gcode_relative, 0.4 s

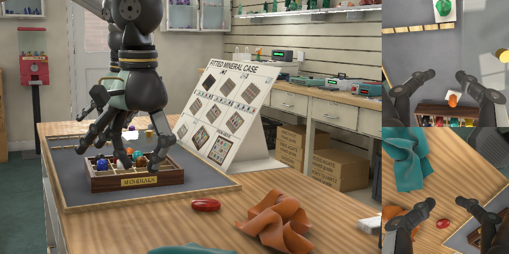R 406 -340 146, 0 0 -100, -63 77 0, 31, tips 0 -25 145, 23 103 129, 0 24 146, -23 103 129. L 492 227 93, -9 1 -100, 98 -16 -9, 32, tips 0 26 145, 23 -103 129, 0 -24 146, -23 -103 129. Base. Camera 230 -982 345, 37 90 -21, 93 -38 1

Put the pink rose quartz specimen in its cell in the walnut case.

T1 G91 G1 X0.0 Y0.0 Z0.0 A0.0 B0.0 C0.0 S31.8
T2 G91 G1 X15.3 Y93.1 Z-5.9 A-0.1 B-0.2 C-19.7 S31.7
